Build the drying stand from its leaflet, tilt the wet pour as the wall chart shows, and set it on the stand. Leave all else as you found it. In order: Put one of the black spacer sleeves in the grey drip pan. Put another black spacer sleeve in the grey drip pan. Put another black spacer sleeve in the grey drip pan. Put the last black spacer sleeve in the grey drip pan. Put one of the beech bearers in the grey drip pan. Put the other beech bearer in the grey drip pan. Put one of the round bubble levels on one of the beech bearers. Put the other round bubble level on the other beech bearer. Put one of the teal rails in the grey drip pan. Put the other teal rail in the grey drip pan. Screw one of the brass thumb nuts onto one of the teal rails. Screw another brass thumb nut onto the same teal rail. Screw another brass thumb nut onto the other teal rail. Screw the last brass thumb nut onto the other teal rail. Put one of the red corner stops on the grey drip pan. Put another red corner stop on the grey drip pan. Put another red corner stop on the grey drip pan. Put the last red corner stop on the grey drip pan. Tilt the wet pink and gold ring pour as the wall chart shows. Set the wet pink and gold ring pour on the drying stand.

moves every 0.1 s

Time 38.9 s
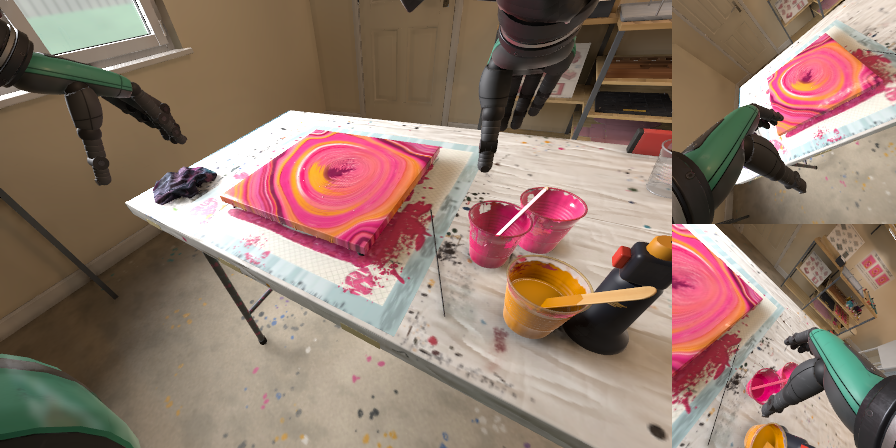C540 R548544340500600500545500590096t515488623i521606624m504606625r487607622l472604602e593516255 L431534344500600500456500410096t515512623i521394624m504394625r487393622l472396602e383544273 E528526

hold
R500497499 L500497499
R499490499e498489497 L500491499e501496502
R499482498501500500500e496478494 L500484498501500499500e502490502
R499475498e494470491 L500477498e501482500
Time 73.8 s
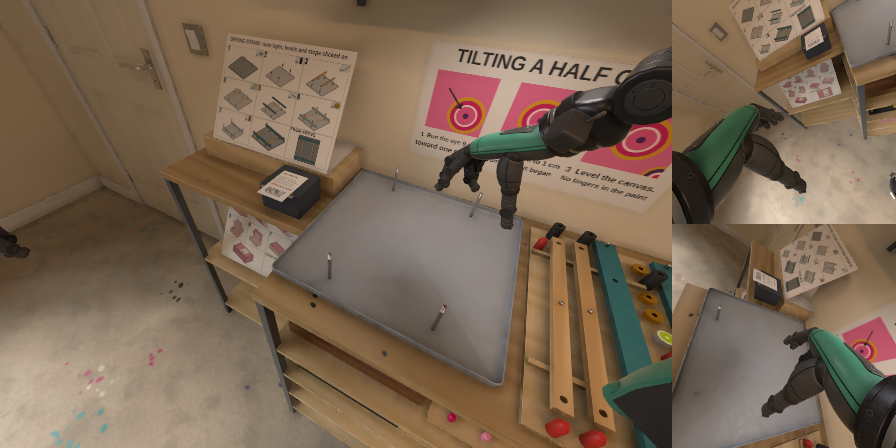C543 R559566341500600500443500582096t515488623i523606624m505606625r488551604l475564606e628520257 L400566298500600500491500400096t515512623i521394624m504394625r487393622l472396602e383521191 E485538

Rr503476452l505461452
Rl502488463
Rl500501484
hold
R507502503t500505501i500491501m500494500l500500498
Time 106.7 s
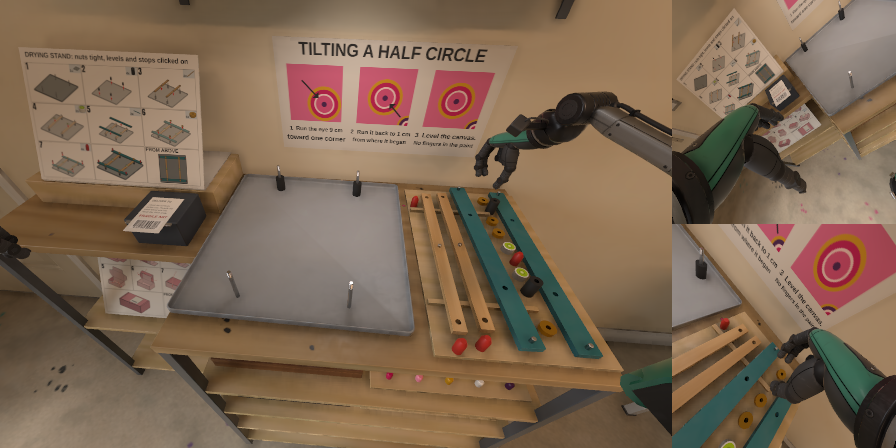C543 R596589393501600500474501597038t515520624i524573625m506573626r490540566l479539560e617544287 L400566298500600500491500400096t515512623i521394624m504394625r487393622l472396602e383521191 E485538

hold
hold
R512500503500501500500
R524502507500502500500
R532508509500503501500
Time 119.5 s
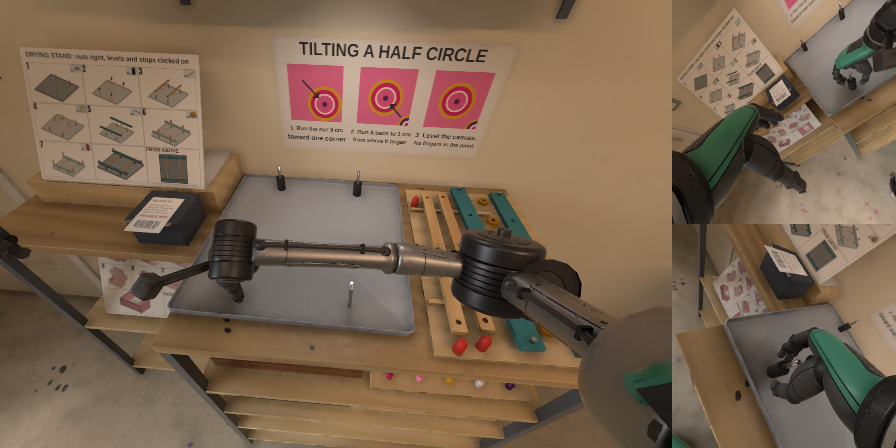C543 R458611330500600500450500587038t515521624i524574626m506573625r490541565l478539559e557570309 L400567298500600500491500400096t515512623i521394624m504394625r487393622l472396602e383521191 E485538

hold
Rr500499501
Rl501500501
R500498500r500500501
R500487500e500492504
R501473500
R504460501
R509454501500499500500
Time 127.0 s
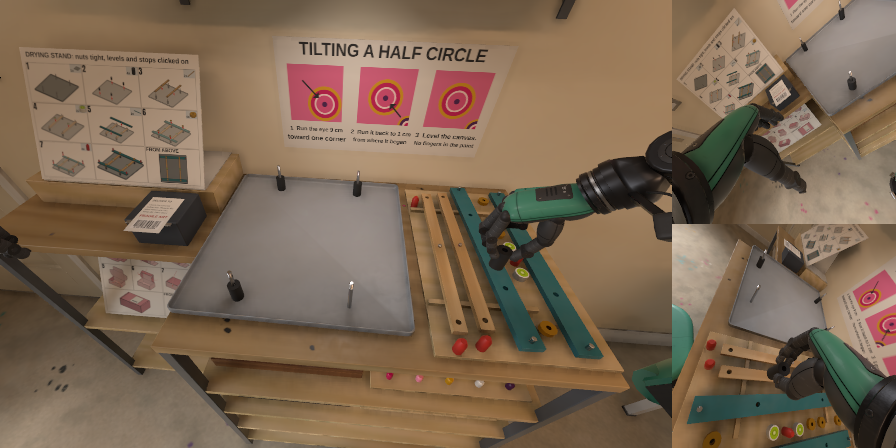C543 R573585331501600501409500541015t515532623i523561624m506563625r490542556l478542551e630521247 L400567298500600500491500400096t515512623i521394624m504394625r487393622l472396602e383521191 E485538

R447500495500490501500
R447500495500491501500
R447500495500491500500
R447500495500490500500t500513497i499496499m500492497r500501500
R447499495500490501500
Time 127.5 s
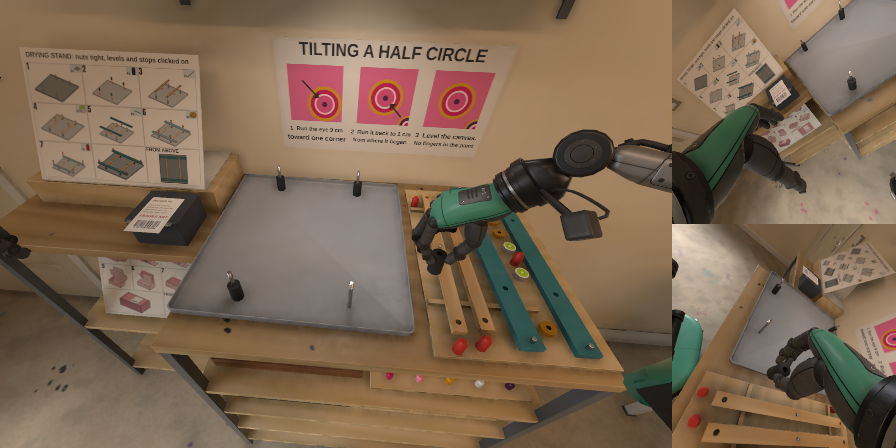C543 R548585328500600500403500526015t515532623i523560624m506563625r490542556l478542551e628529263 L400566298500600500491500400096t515512623i521394624m504394625r487393622l472396602e383521191 E485538

R447499495500490501500
R448500495500491500500
R451500495500491500500
R456500496500492501500e478519536
R463502496501495501500
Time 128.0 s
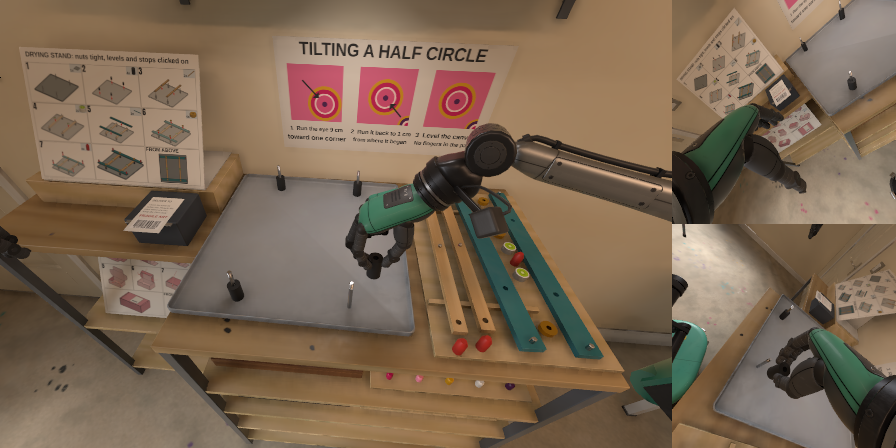C543 R520585325500600500400500508015t515532624i523561625m506564625r490543556l478542551e619542285 L400567298500600500491500400096t515512623i521394624m504394625r487393622l472396602e383521191 E485538

R470505497
R482510498
R493512499
R499508500
R500503500500500500500
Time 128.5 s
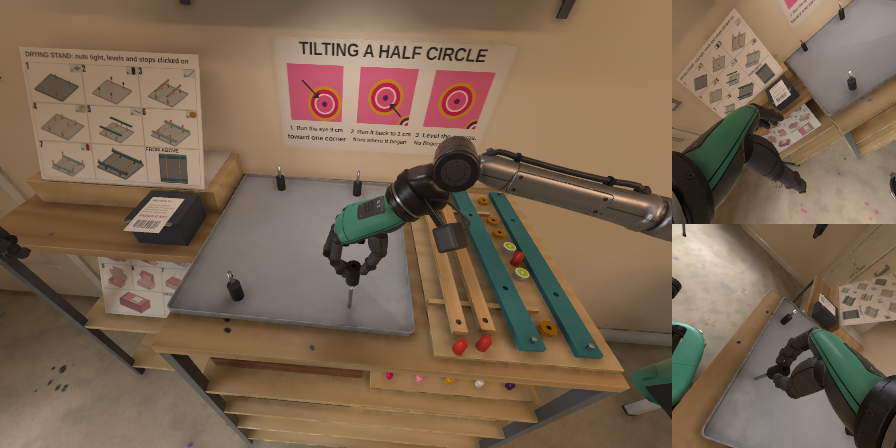C543 R513590325499600501400499508015t515532624i523561625m506564625r490543556l478542551e614546290 L400566298500600500491500400096t515512623i521394624m504394625r487393622l472396602e383521191 E485538

hold
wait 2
R500501499
R500503499
R500504499
hold
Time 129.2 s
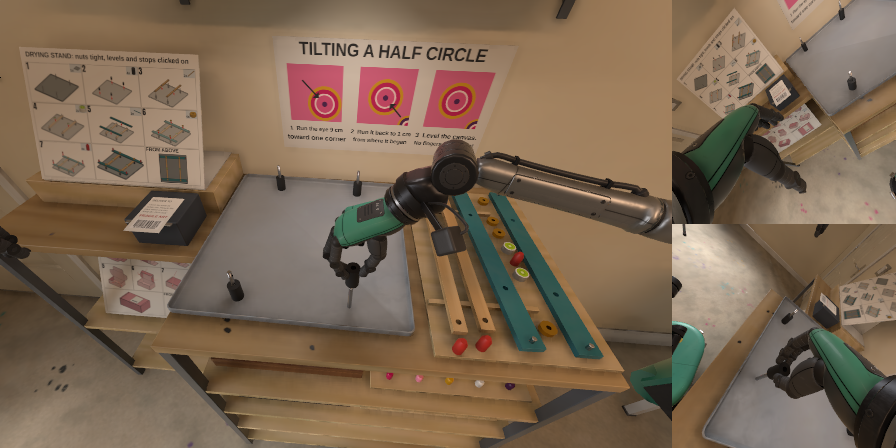C543 R513591325500600501400500508015t515532624i523561625m506564625r490543556l478542551e614546290 L400566298500600500491500400096t515512623i521394624m504394625r487393622l472396602e383521191 E485538

R500501500
R499501500
R499502499
hold
R501501499
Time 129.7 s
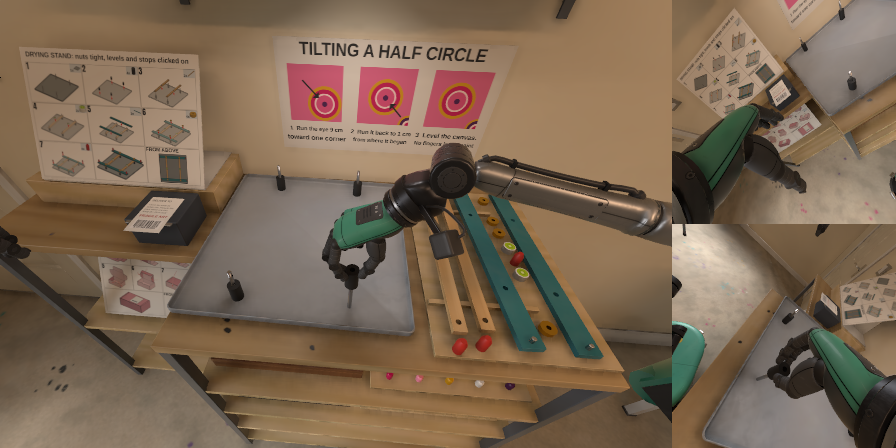C543 R513592324500600501400500508015t515532624i523561625m506564625r490543556l478542551e614547291 L400566298500600500491500400096t515512623i521394624m504394625r487393622l472396602e383521191 E485538

R502501499
R501501500
R501501501
R500501501
R500501500
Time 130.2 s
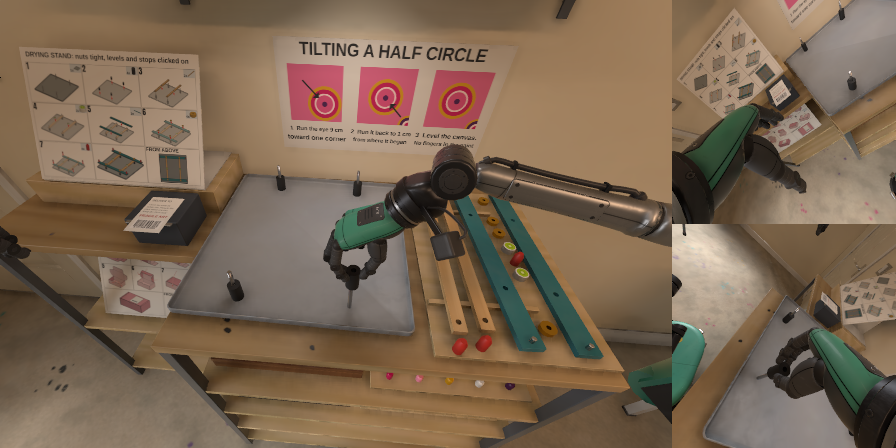C543 R513592325500600501400499508015t515532624i523561625m506564625r490543556l478542551e614547290 L400566298500600500491500400096t515512623i521394624m504394625r487393622l472396602e383521191 E485538

R499501499
hold
R500500500
hold
hold
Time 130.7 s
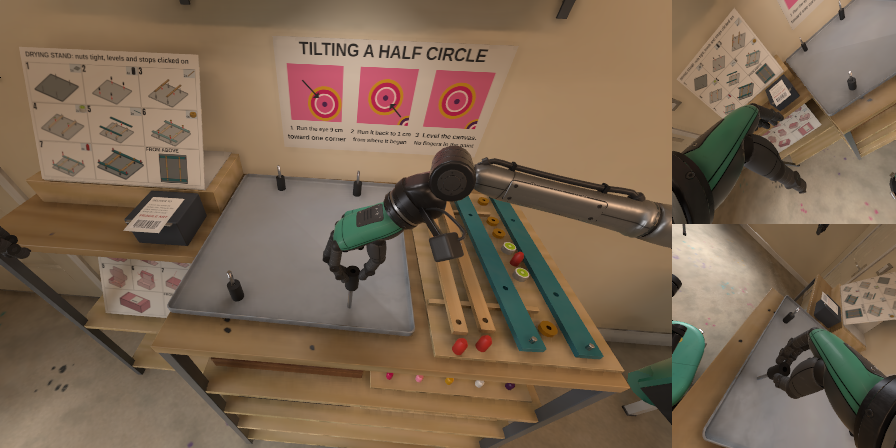C543 R513593324500600501400500508015t515532624i523561625m506564625r490543556l478542551e614547290 L400566298500600500491500400096t515512623i521394624m504394625r487393622l472396602e383521191 E485538

R500501500
R500502500
R500503499
R500504499
R500504500
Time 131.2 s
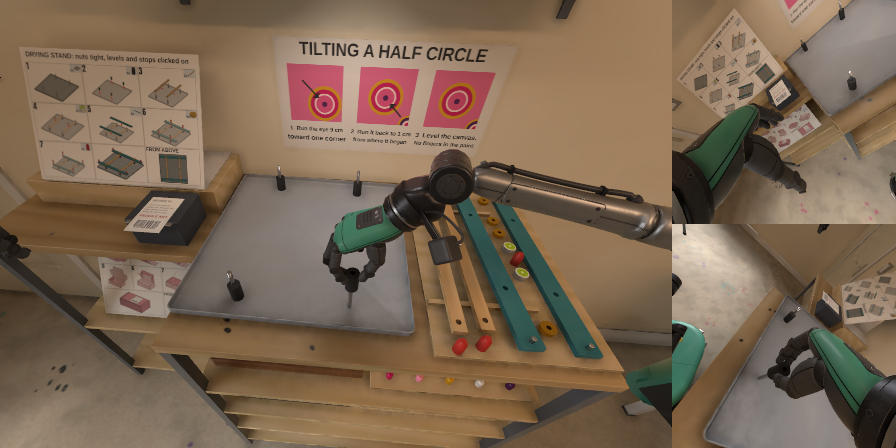C543 R513594324500600501400500508015t515532624i523561625m506564625r490543556l478542551e614547290 L400566298500600500491500400096t515512623i521394624m504394625r487393622l472396602e383521191 E485538

R500504500
R500503500
R500500500
hold
hold
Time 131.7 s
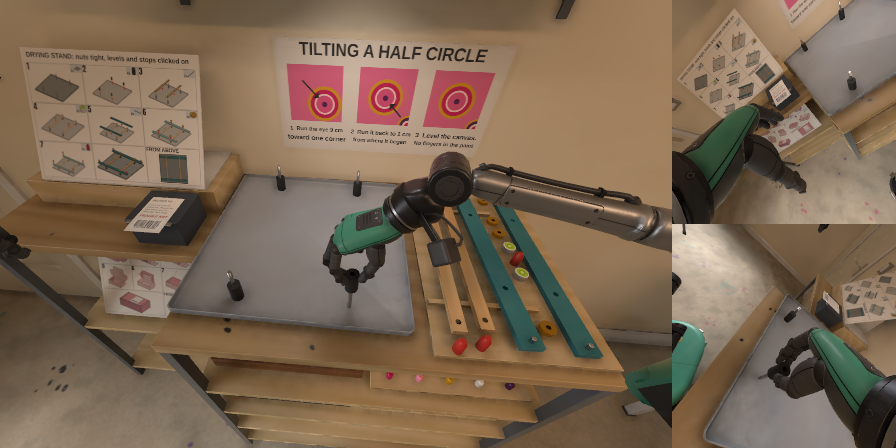C543 R513595324500600501400500508015t515532624i523561625m506564625r490543556l478542551e614547290 L400566298500600500491500400096t515512623i521394624m504394625r487393622l472396602e383521191 E485538

R500500500
hold
hold
hold
R500500501
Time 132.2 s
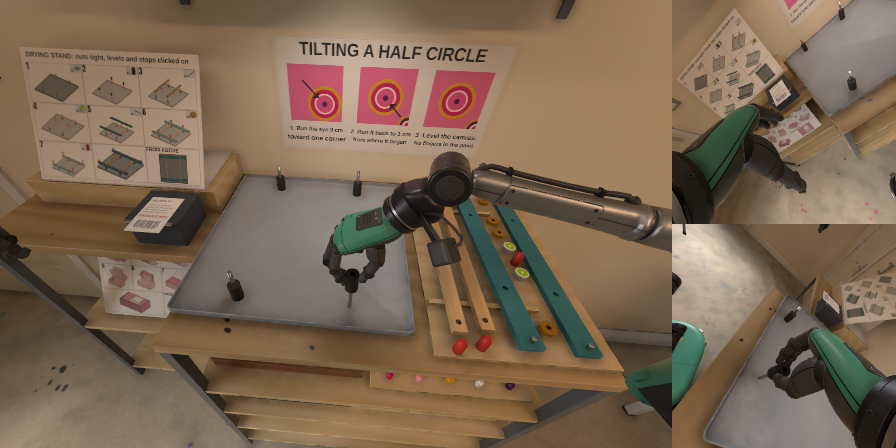C543 R513595324500600501400500508015t515532624i523561625m506564625r490543556l478542551e614547290 L400566298500600500491500400096t515512623i521394624m504394625r487393622l472396602e383521191 E485538

hold
hold
R499500500
R499500499i500496499m499491496
R500501498
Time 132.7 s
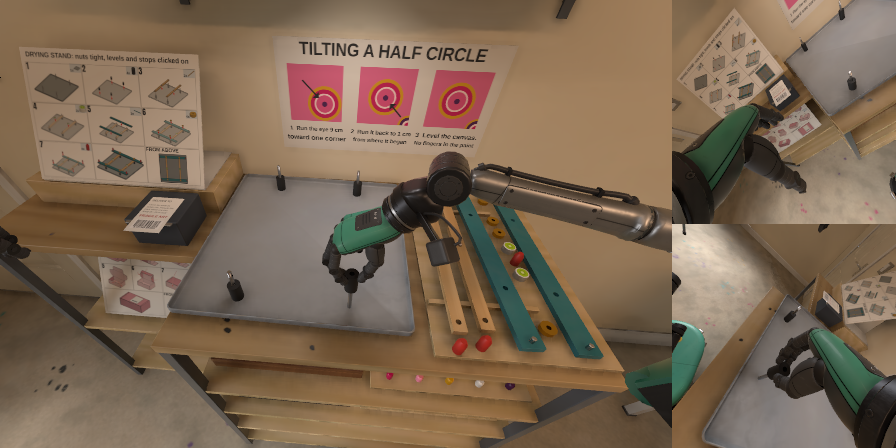C543 R513595325500600500400500508015t515532624i523561625m506564625r490543556l478542551e614548290 L400566298500600500491500400096t515512623i521394624m504394625r487393622l472396602e383521191 E485538

hold
R501501499
R502501500
R502501501
R500501502
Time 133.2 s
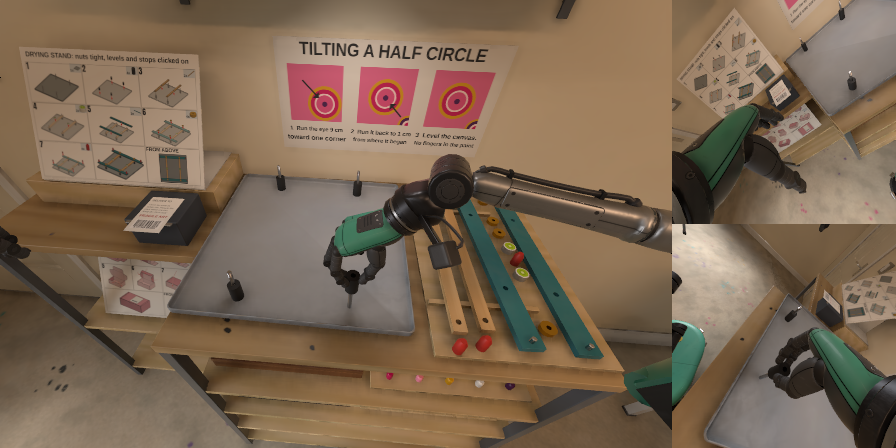C543 R513596324500600501400499508015t515532624i524560625m506563625r490543556l478542551e614547290 L400566298500600500491500400096t515512623i521394624m504394625r487393622l472396602e383521191 E485538

hold
R499501500
hold
R500501499
hold
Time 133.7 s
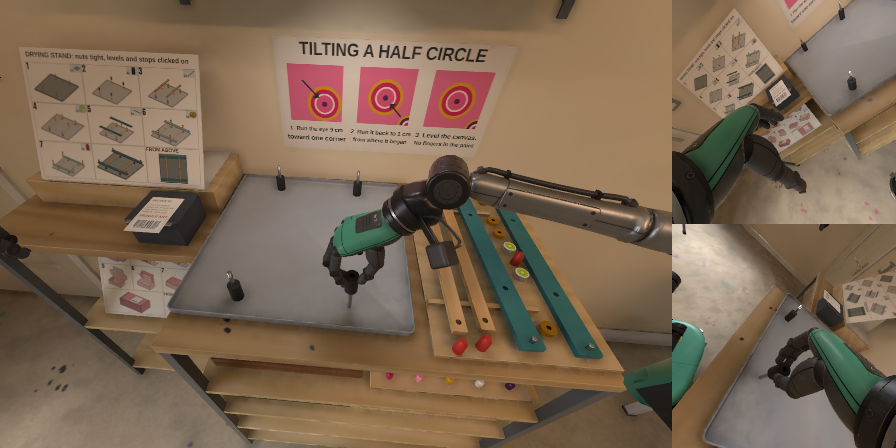C543 R513596325500600500400500508015t515532624i524560625m506563625r490543556l478542551e614548290 L400566298500600500491500400096t515512623i521394624m504394625r487393622l472396602e383521191 E485538

hold
R500499500
R500500500
R500507500
R500516500
R500521500
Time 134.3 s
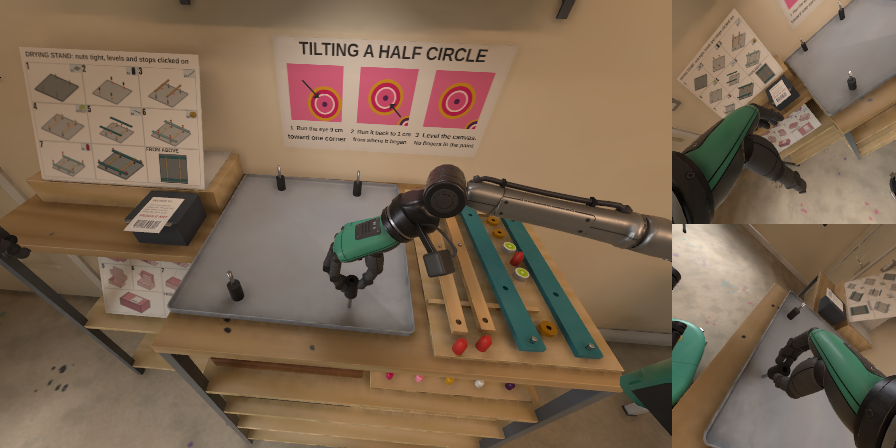C543 R513601324500600500400500508015t515532624i524560625m506563625r490543556l478542551e614549290 L400566298500600500491500400096t515512623i521394624m504394625r487393622l472396602e383521191 E485538

R500522500
R500520500
R500516500
R500513499
R500510499t500512496i499497499m500493497
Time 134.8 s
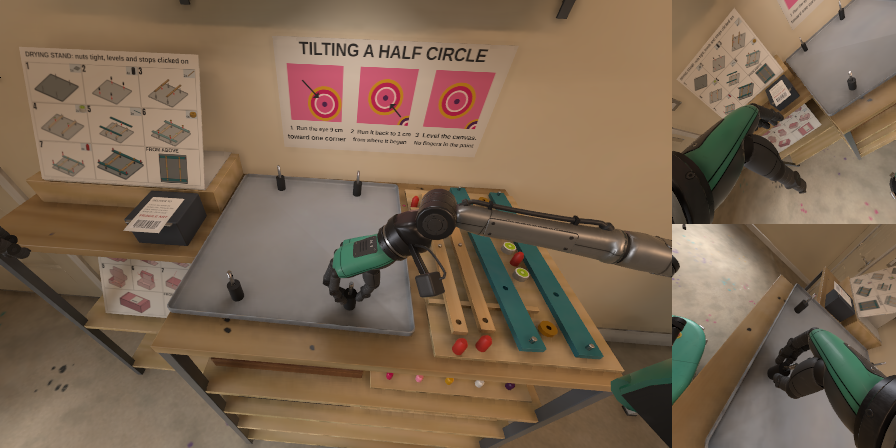C543 R513610324500600500400500508015t515532624i524560625m506563625r490543556l478542551e613552290 L400566298500600500491500400096t515512623i521394624m504394625r487393622l472396602e383521191 E485538

R500506500t500505499i500499500m500497499
R500502500500500499500t500499500i500501500m500501500
Ri500501500
Rt500498500i500502500m500501500
Rt500498500i500502500m500502500
Rt500495500i500505500m500505500
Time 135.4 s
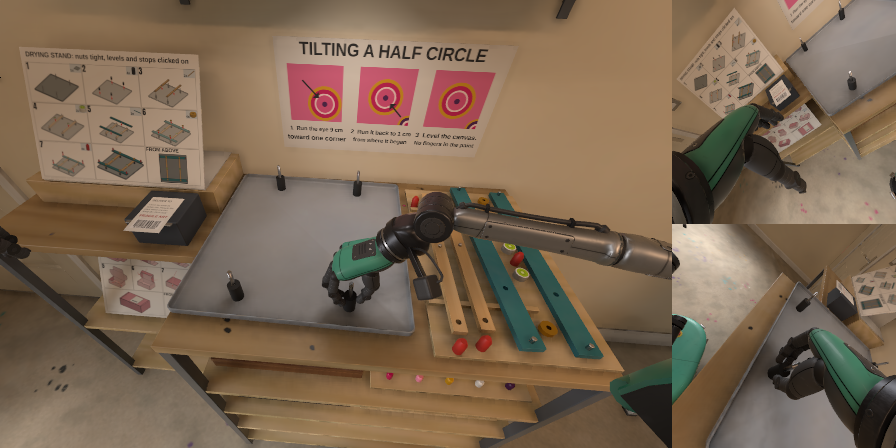C543 R513611324500600500400500508020t515530624i524563625m506566625r490543556l478542551e613552290 L400566298500600500491500400096t515512623i521394624m504394625r487393622l472396602e383521191 E485538

Rt500491500i500509500m500508500r500500503l500500503
Ri500508500m500506500r500499504l500499504
Ri500506500r500496505l501497506
Rm501501500r500498505l500498503
Rr500500504
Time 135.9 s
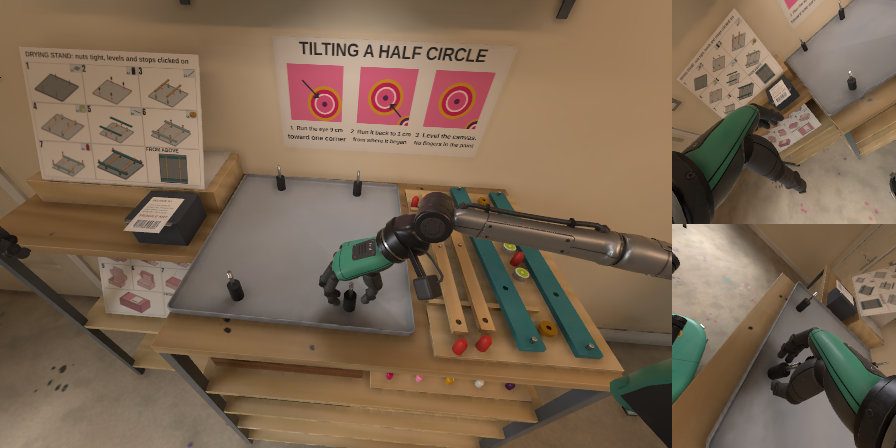C543 R513611324500600500400500508037t514521624i524573625m506573625r490540562l478540556e613552290 L400566298500600500491500400096t515512623i521394624m504394625r487393622l472396602e383521191 E485538

Rr500501503l500500502
Rr500500502
hold
Rr500499501l501500501
hold
R500499500t501501500m500499500r500500501l501499501
R500490500t501502500
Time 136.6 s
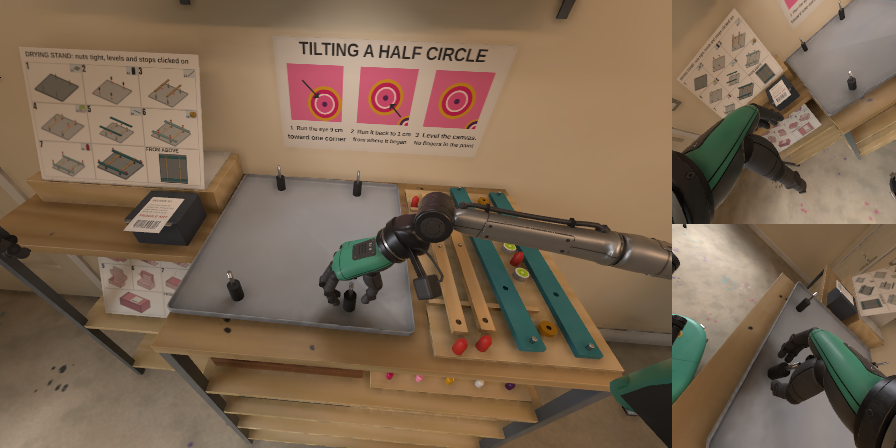C543 R513610324500600500400500508037t515521624i524573625m507573625r490540566l479539559e613552290 L400566298500600500491500400096t515512623i521394624m504394625r487393622l472396602e383521191 E485538

R500477500t501513498i499494500m499494499r500501498l500500499
R502465501t500502500i500497500m500498500r499500500l500501500
R504457503t500508498i500496499m500495499r500500499
R515460510t500495501i501501500m500501501r500500501l500500501
R528470519
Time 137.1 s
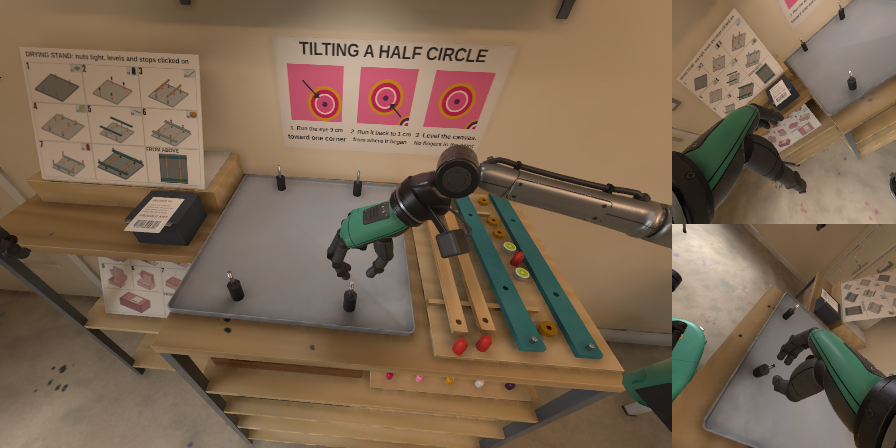C543 R517592327500600501400500508028t515527623i524570625m506569625r490540566l479540559e615547289 L400566298500600500491500400096t515512623i521394624m504394625r487393622l472396602e383521191 E485538

R537483526
R542493529
R543499530
R543501529
R542500530500500500500
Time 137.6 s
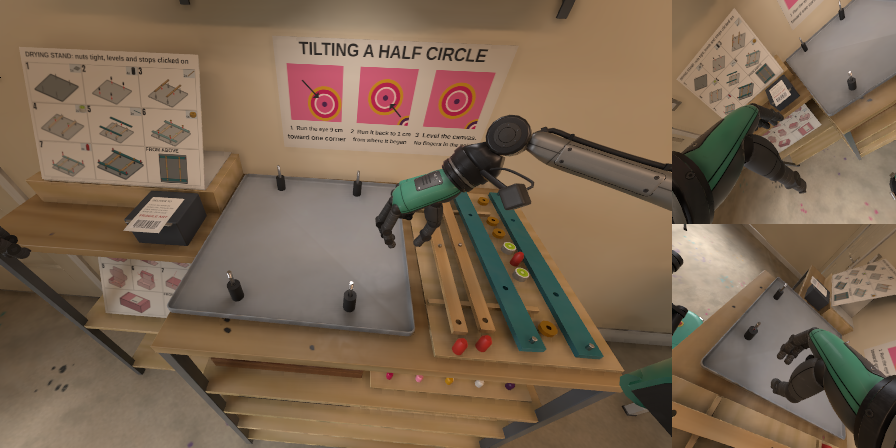C543 R537589341500600500400500508032t515524624i524570625m506570625r490540566l479539560e620542283 L400566298500600500491500400096t515512623i521394624m504394625r487393622l472396602e383521191 E485538

R543500530
R543500530
R543501529500500500500e498498504
R538508526
R531517522
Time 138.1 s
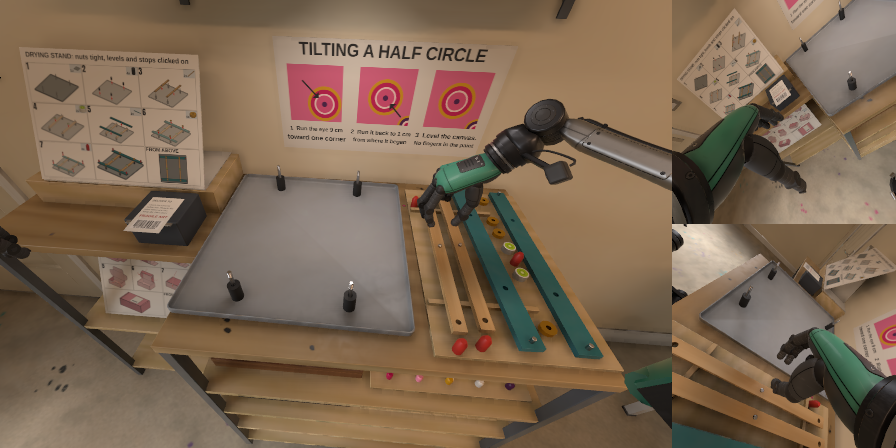C543 R559590356499600500400499508032t515523624i524570625m506570625r490540566l479539560e620541283 L400566298500600500491500400096t515512623i521394624m504394625r487393622l472396602e383521191 E485538

R519525513
R508527505
R501524501
R500518500
R500510500
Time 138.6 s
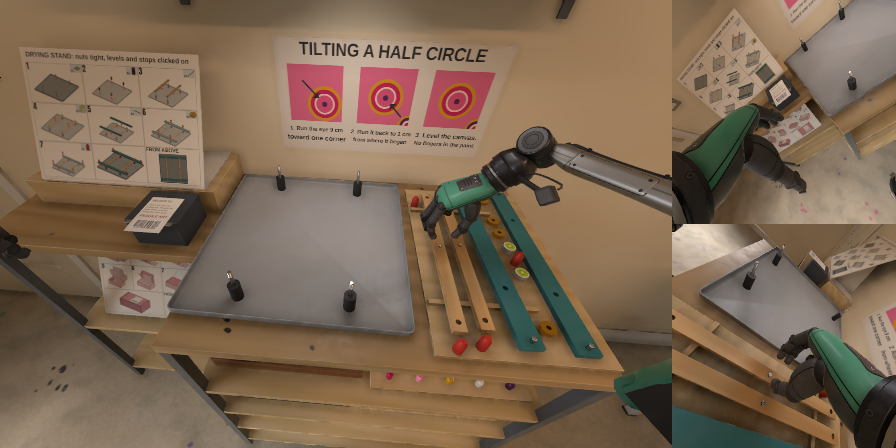C543 R564603360500600500400500508032t515523624i524570625m506570625r490540566l479539560e618545284 L400566298500600500491500400096t515512623i521394624m504394625r487393622l472396602e383521191 E485538

hold
hold
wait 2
R500507500
R500514500
R500517500
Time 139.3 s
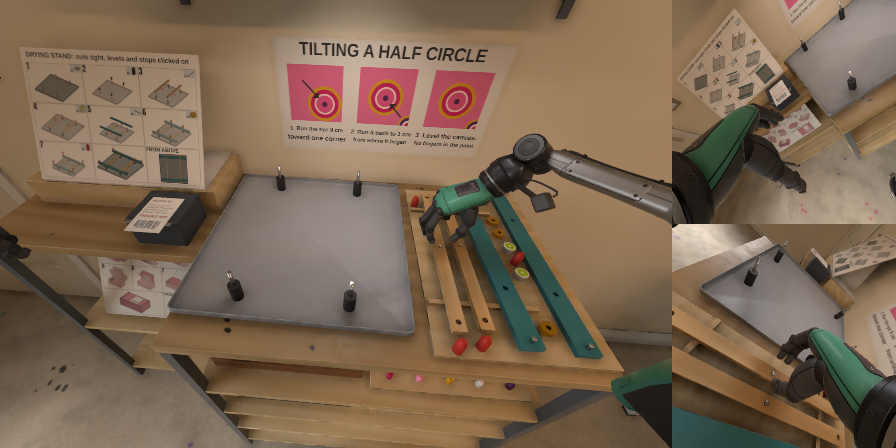C543 R564606360500600500400500508032t515523624i524570625m506570625r490540566l479539560e618546285 L400566298500600500491500400096t515512623i521394624m504394625r487393622l472396602e383521191 E485538

R500515500
R500512499
R500510500
R500508500
R500506500t500502500i500499500m500497500
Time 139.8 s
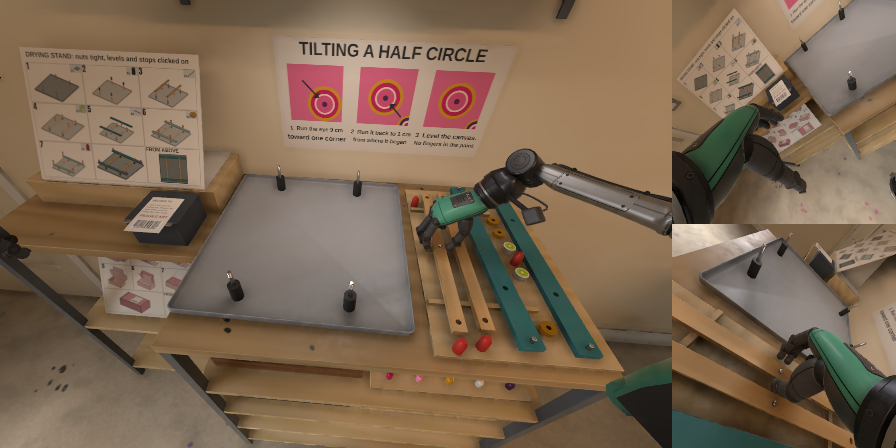C543 R564613360500600500400500508032t515523624i524570625m506570625r490540566l479539560e617548285 L400566298500600500491500400096t515512623i521394624m504394625r487393622l472396602e383521191 E485538

R501503500t500504499m500498499
Rt501515497i499494499m500493498r500500498l500500498
R501500499t500501500i500498500m500499500r500499500l500499500
Rt500505499i499498500m500496499r500500499l500500499
Rt502518494i499491498m500489496r500501498l501500498
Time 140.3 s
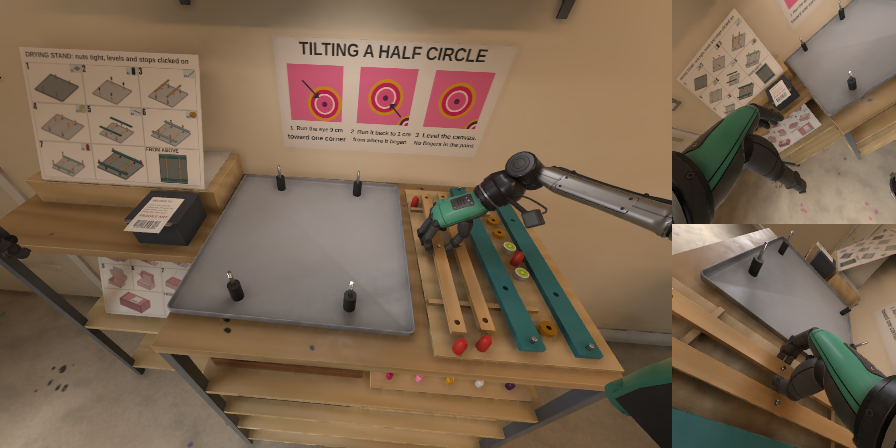C543 R564614360500600500400500508024t515529623i524568625m506567625r490540565l478539559e617548285 L400566298500600500491500400096t515512623i521394624m504394625r487393622l472396602e383521191 E485538

Rt504533486i498484495m499483493r500500497
Rt504533485i498484494m499483492r500500497l501501497
Rt504534485i498482494m499481492r500500497
Rr500500497l500500498
Rt504534484r500500497l500500498
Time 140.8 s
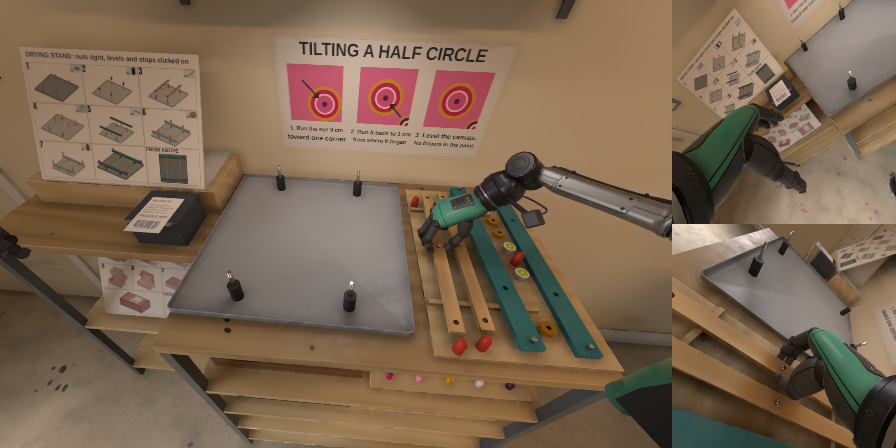C543 R564614360500600500400500508019t516531623i523565625m506565625r490540561l479540555e617548285 L400566298500600500491500400096t515512623i521394624m504394625r487393622l472396602e383521191 E485538

Rl500500498
Rr500501497l500501498
R500497500
R500487500
R500474500r499501499l500501499
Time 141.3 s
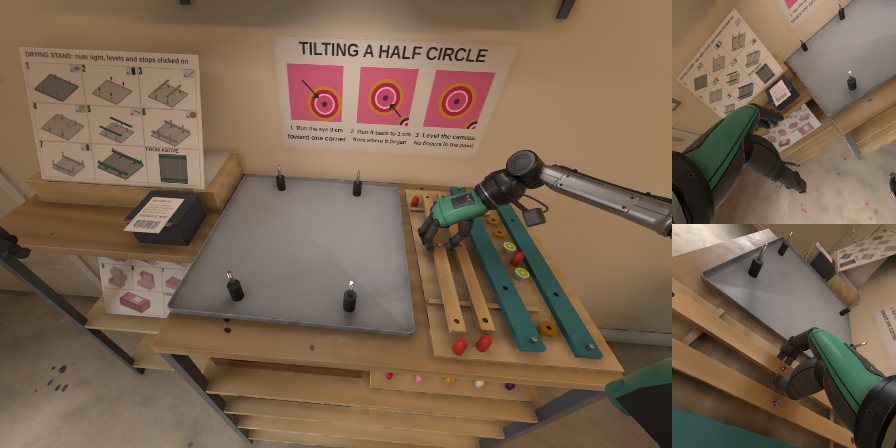C543 R564612360500600500400500508019t516531623i524565625m506565625r490541557l478541552e618547285 L400566298500600500491500400096t515512623i521394624m504394625r487393622l472396602e383521191 E485538

R499460500
R495453501
R481457503r500501499l500500499
R467467505e491497514
R455482507
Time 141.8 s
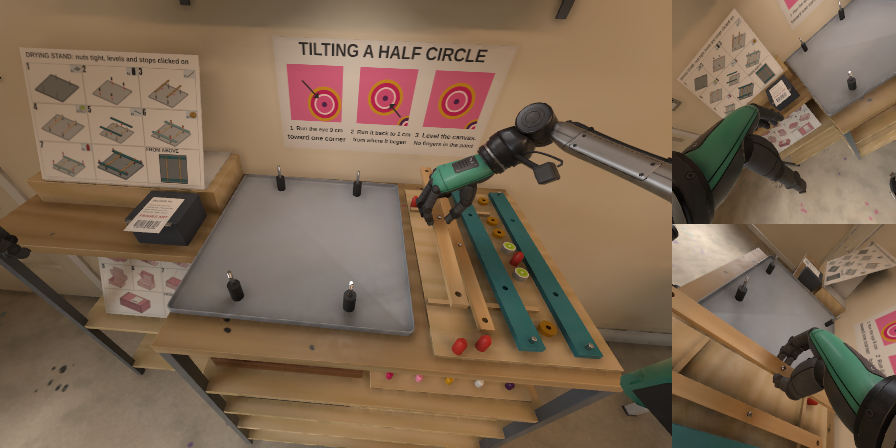C543 R559593361500600501400500508019t516531623i524565625m506565625r490542556l478542551e617544287 L400566298500600500491500400096t515512623i521394624m504394625r487393622l472396602e383521191 E485538

R449493508
R447499508
R447499508
R447499507
R447499508
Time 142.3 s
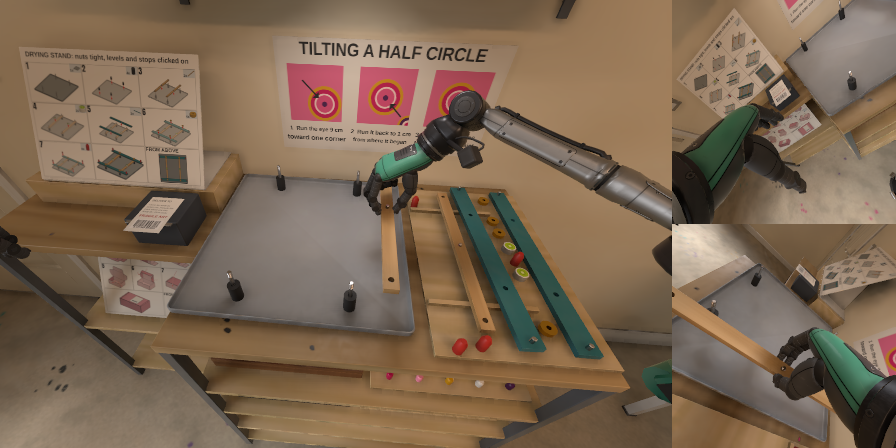C543 R529590365500600500400500508019t516531623i524565625m506565625r490542556l478542551e604549300 L400566298500600500491500400096t515512623i521394624m504394625r487393622l472396602e383521191 E485538

R447499508e468503523
R447500508e466501522
R448499508e464501520
R448500508e461501518
R447499508
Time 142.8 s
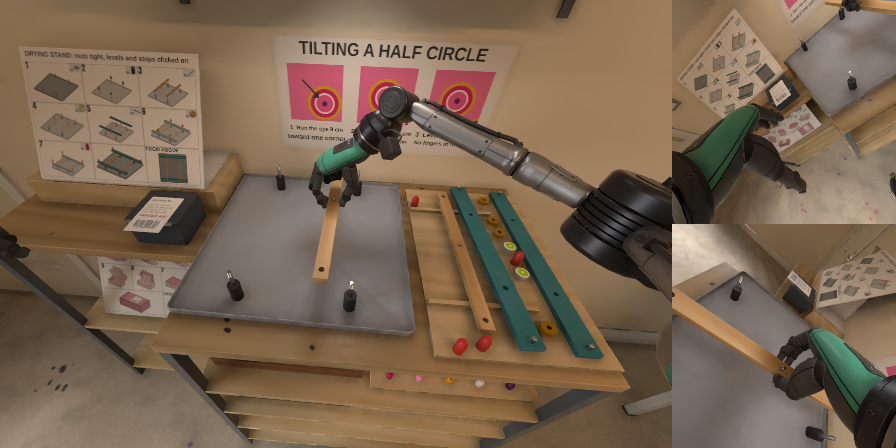C543 R502590369500600500400500508019t516531623i524565625m506565625r490542556l478542551e585550312 L400566298500600500491500400096t515512623i521394624m504394625r487393622l472396602e383521191 E485538

R447499507
R448500508
R448500508
R451500508
R455501507
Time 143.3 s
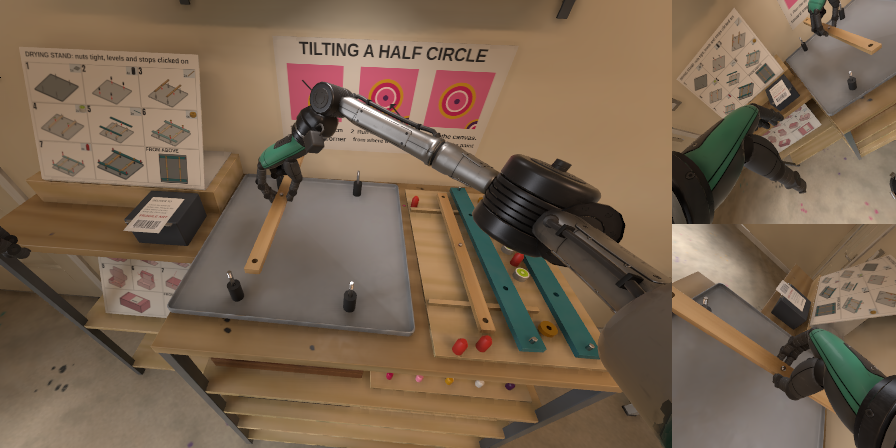C543 R474590373500600500400500508019t516531623i524565625m506565625r490542556l478542551e559549317 L400566298500600500491500400096t515512623i521394624m504394625r487393622l472396602e383521191 E485538

R463504506
R472507504
R485511503
R495513502
R500509501
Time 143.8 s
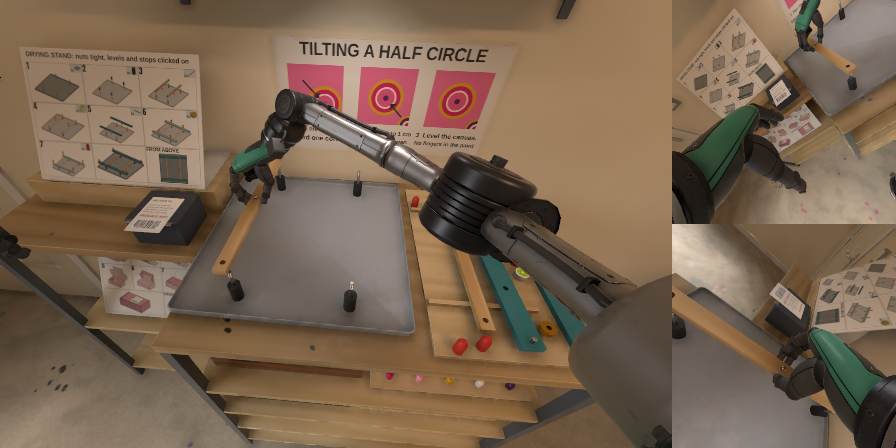C543 R462595375500600500400500508019t516531623i524565625m506565625r490542556l478542551e544548316 L400567298500600500491500400096t515512623i521394624m504394625r487393622l472396602e383521191 E485538

R501503500
hold
hold
hold
R500501500
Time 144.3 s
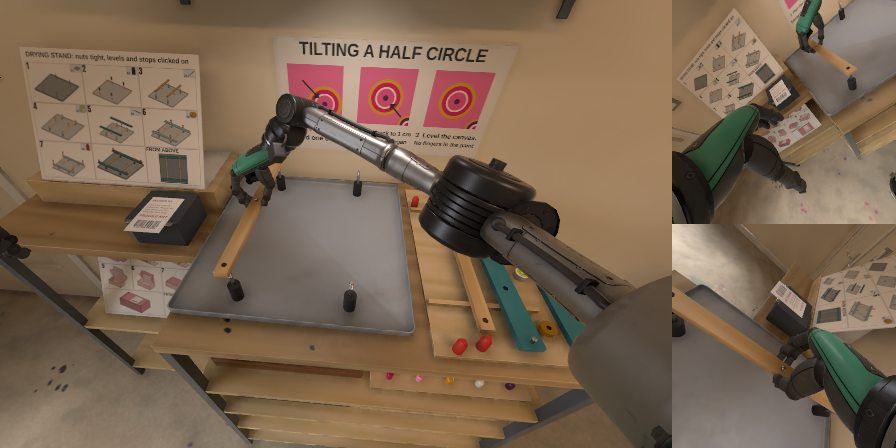C543 R462596375500600501400500508019t516531623i524565625m506565625r490542556l478542551e544549316 L400566298500600500491500400096t515512623i521394624m504394625r487393622l472396602e383521191 E485538

R501504500501499501500
R501506500
hold
R500501500
hold
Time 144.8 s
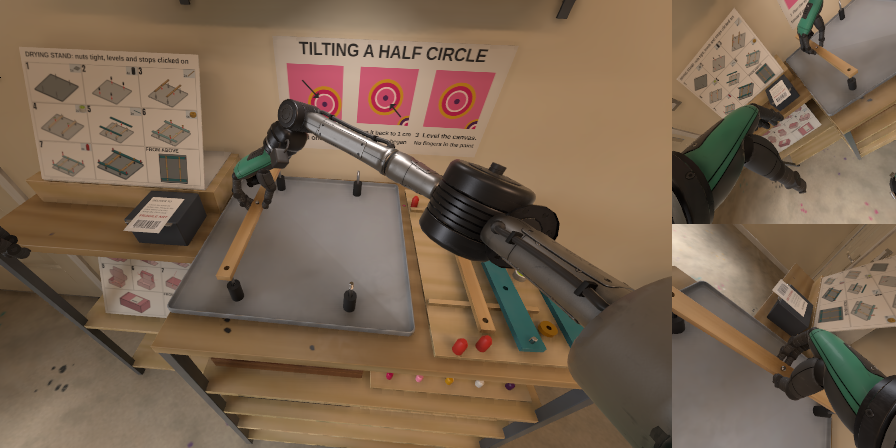C543 R462598375499600501400499507019t516531623i524565625m506565625r490542556l478542551e545550316 L400566298500600500491500400096t515512623i521394624m504394625r487393622l472396602e383521191 E485538

R499501499
hold
R501501499
hold
R502501500
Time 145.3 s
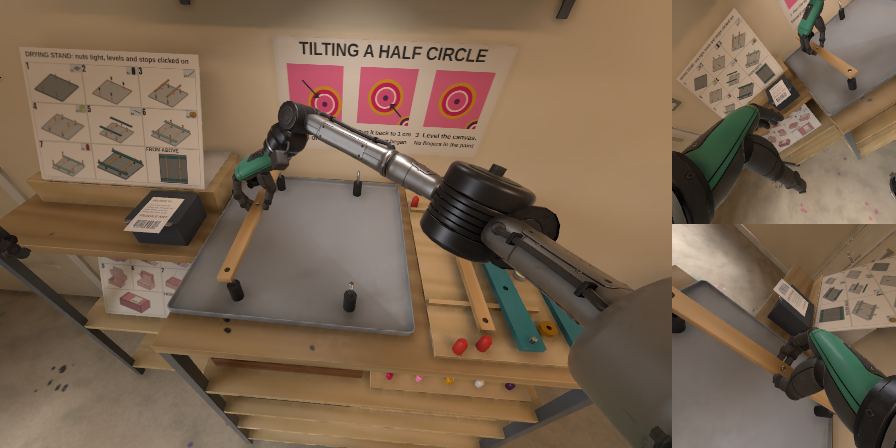C543 R462598375499600501400499507019t516531623i524565625m506565625r490542556l478542551e545550316 L400566298500600500491500400096t515512623i521394624m504394625r487393622l472396602e383521191 E485538

hold
Rt503534484m499481491r500501500
R499500500
R499501500
hold
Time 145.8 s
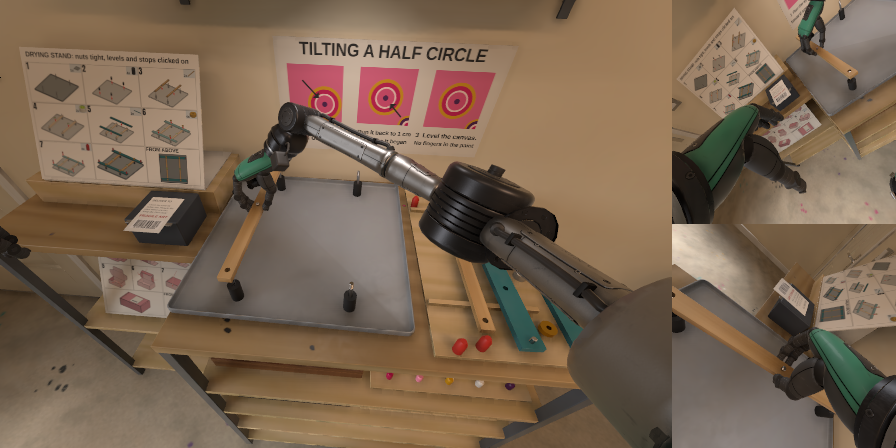C543 R462599375499600501400499507019t515531623i524565625m505565625r490543556l478542551e545551316 L400566298500600500491500400096t515512623i521394624m504394625r487393622l472396602e383521191 E485538

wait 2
R500500500
R501502500
R501503500
R501504500500500501500
R500503500
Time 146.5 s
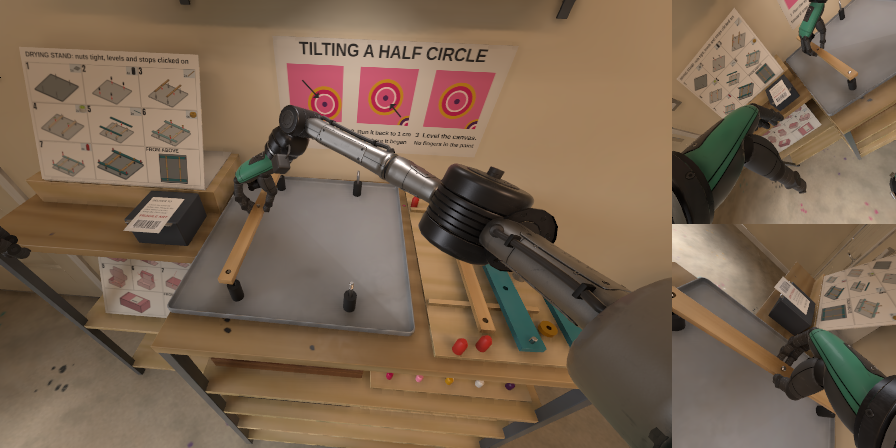C543 R462600375499600501400499507019t515531623i523565625m505565625r490543556l478542551e545551316 L400566298500600500491500400096t515512623i521394624m504394625r487393622l472396602e383521191 E485538

R500501501
R500500501
R501500500
R501501499
R501501498
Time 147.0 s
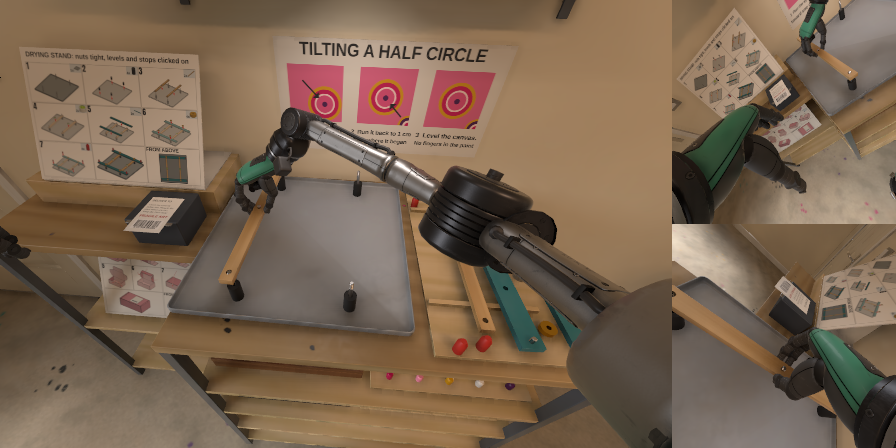C543 R462601375498600501400498507019t515531623i523565625m505565625r490543556l478542551e545552315 L400566298500600500491500400096t515512623i521394624m504394625r487393622l472396602e383521191 E485538

R500500498
R499500499
R498500500
R498500501
R500500501
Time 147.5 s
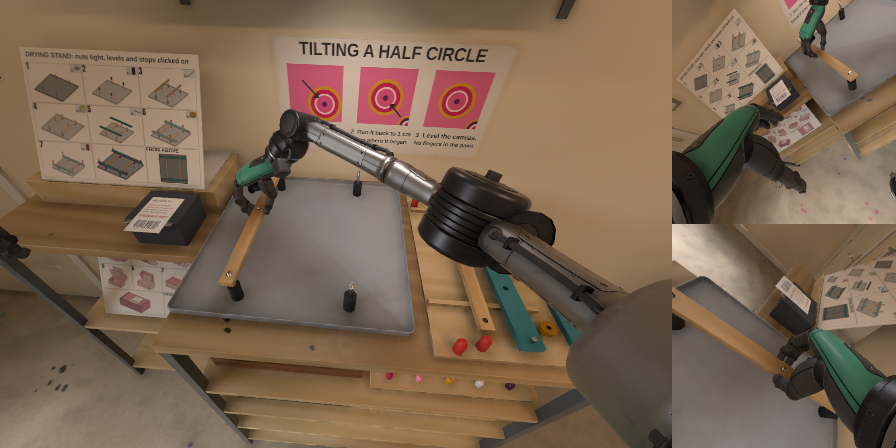C543 R462602375498600501400498507019t515531623i523565625m505565625r490543556l478542551e544552315 L400566298500600500491500400096t515512623i521394624m504394625r487393622l472396602e383521191 E485538

R501500501
R501502501t502534484m501481491
R500503500
R500504499
R500504498
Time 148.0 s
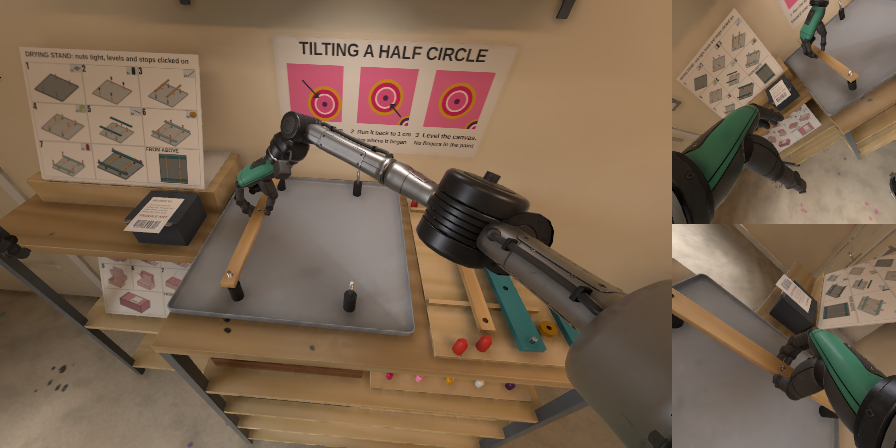C543 R462603376498600501400498507019t516531623i524565625m508565625r490543556l478542551e544553315 L400566298500600500491500400096t515512623i521394624m504394625r487393622l472396602e383521191 E485538

R500505499
R500505500
R500505500
R500504499
R500504499
